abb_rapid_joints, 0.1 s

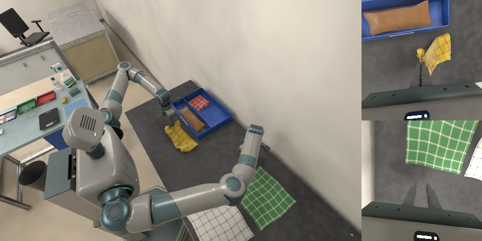R joints 84 12 -93 57 89 -86 -59, 741 -86 95, -6 -2 -100, -97 -25 7, 30. L joints 97 71 -107 137 85 -77 76, 414 323 145, 2 -8 -100, 18 -98 8, 3. Torso joints 750. Base. Camera 320 -497 1150, 12 63 -77, 93 -35 -13
T_ROB_R: MoveAbsJ [83.8,11.9,-92.8,56.6,88.9,-86.4,-59.4], vmax, fine, tool0;
T_ROB_R: g_MoveTo 29.8;
T_ROB_L: MoveAbsJ [97.2,70.7,-106.6,136.8,85.2,-77.0,76.3], vmax, fine, tool0;
T_ROB_L: g_MoveTo 3.3;
Set_torso [749.9];
Set_base [0.0,0.0,0.0];

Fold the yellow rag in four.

T_ROB_R: MoveAbsJ [83.7,11.9,-92.8,56.6,88.9,-86.3,-59.4], vmax, fine, tool0;
T_ROB_L: MoveAbsJ [97.7,77.1,-107.3,135.5,85.8,-76.5,68.4], vmax, fine, tool0;
T_ROB_L: g_MoveTo 0.0;
